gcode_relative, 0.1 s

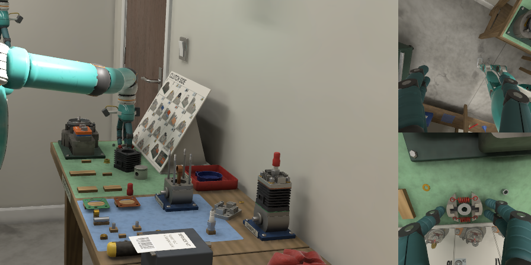R 578 -19 24, 2 0 -100, 35 94 1, 74, tips 0 -46 146, 12 46 147, -12 44 146. L 308 407 303, 0 0 -100, 0 -100 0, 126, tips 0 75 145, 12 -74 147, -12 -74 147. Base. Camera -516 -1712 544, 63 75 -22, 77 -63 6

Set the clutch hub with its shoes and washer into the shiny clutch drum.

T1 G91 G1 X0.0 Y0.2 Z-1.7 A0.0 B0.0 C0.0 S66.7
T1 M100 (thumb) 0.0 1.2 0.0
T1 M100 (index) 0.0 -1.0 0.0
T1 M100 (middle) 0.0 -2.0 0.0
